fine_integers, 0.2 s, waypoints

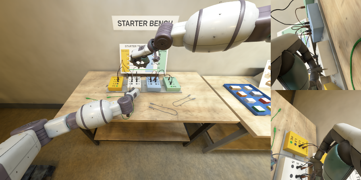R 743 -28 322, 39 -6 -92, 37 92 10, 0, tips 23 44 133, 27 69 136, 9 56 78. L 734 52 94, 79 45 -41, -52 86 -5, 0, tips 24 -44 132, 27 -70 135, 9 -56 79. Base. Head 0 43. Camera 180 0 622, 73 0 -68, 0 -100 0
74294,-2786,32186,5490,26797,278,0,2298,4437,13262,2724,6878,13558,861,5631,7812,73388,5212,9396,-5715,19247,2951,0,2412,-4400,13231,2718,-7028,13483,893,-5599,7885,0,0,0,-17,7501

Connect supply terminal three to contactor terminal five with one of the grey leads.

76687,-2697,29283,4665,25776,348,0,2546,5574,12766,2956,5675,12924,864,5634,7803,76297,8311,10906,-5761,19166,2933,0,2611,-5562,12736,2915,-5935,12889,896,-5525,7853,-2,13,2,0,7499
